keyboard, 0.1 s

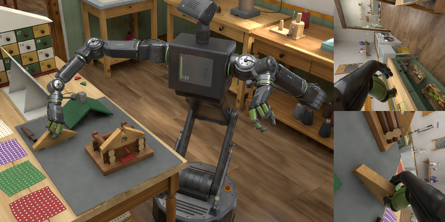R -516 988 1342, -42 85 -32, 60 0 -80, 21, tips 15 28 124, 23 64 125, 6 64 125, -10 40 64, -21 39 58. L 359 738 1062, 42 71 -57, 81 0 59, 35, tips 15 -22 124, 24 -72 126, 6 -72 125, -10 -40 66, -21 -39 59. Base. Camera 1049, 0 54 84, 100 0 0

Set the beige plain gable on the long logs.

R> r7 s1 x16 index 0 -1 0 middle 0 -1 0 ring 0 0 -2 little 1 1 -2 L> x1
